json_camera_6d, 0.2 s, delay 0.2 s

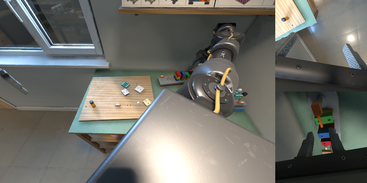R 443 -197 821, -28 49 83, 10 87 -48, 35. L -404 33 300, 0 64 77, -62 61 -50, 110. Base. Head -52 50. Camera 664, 0 -64 -77
{"right": {"position": [0.443, -0.197, 0.821], "rotation": [0.954, 0.051, 0.295, 0.102, 0.870, -0.482], "gripper": 0.035}, "left": {"position": [-0.404, 0.033, 0.300], "rotation": [0.788, 0.473, -0.393, -0.616, 0.606, -0.503], "gripper": 0.110}, "base": [0.000, 0.000, 0.000], "head": [-0.908, 0.878]}

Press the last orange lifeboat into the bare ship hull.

{"right": {"position": [0.379, -0.173, 0.805], "rotation": [0.918, 0.108, 0.381, 0.079, 0.893, -0.444], "gripper": 0.035}, "left": {"position": [-0.403, 0.034, 0.300], "rotation": [0.788, 0.474, -0.393, -0.616, 0.606, -0.503], "gripper": 0.110}, "base": [0.000, 0.000, 0.000], "head": [-0.907, 0.878]}
